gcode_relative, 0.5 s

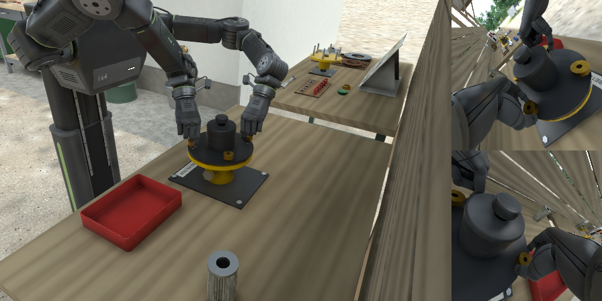R 453 -53 140, 0 0 -100, 74 -67 0, 13, tips 14 21 104, 13 56 105, 5 37 61, -9 34 55, -18 33 50. L 566 62 140, 0 1 -100, 0 100 1, 13, tips 12 -22 104, 13 -58 105, 6 -37 62, -8 -34 55, -18 -33 50. Base. Camera 906 -682 572, -42 75 -51, 86 51 4

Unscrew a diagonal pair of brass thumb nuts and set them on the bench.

T1 G91 G1 X-0.5 Y0.1 Z2.1 A0.3 B0.0 C50.7 S0.0
T1 M100 (thumb) -0.5 7.6 -2.2
T1 M100 (index) 0.3 -7.8 -1.8
T1 M100 (middle) 0.1 0.1 -4.2
T1 M100 (ring) 0.1 0.0 -2.3
T1 M100 (little) 0.6 0.0 -2.2
T2 G91 G1 X-1.0 Y-0.1 Z0.8 A0.1 B0.1 C50.5 S0.0
T2 M100 (thumb) 0.7 -6.4 -2.0
T2 M100 (index) 1.0 7.4 -2.7
T2 M100 (middle) 0.0 0.1 -4.2
T2 M100 (ring) 0.1 0.4 -2.5
T2 M100 (little) 0.5 -0.7 -3.0
